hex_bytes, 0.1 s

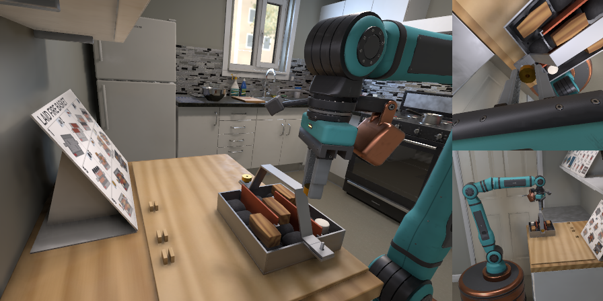R 164 181 371, -1 100 0, 2 0 100, 25. Camera 355, 2 32 95, 100 -7 0

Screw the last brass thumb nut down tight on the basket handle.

7D67C18E77FD7F9763E3E
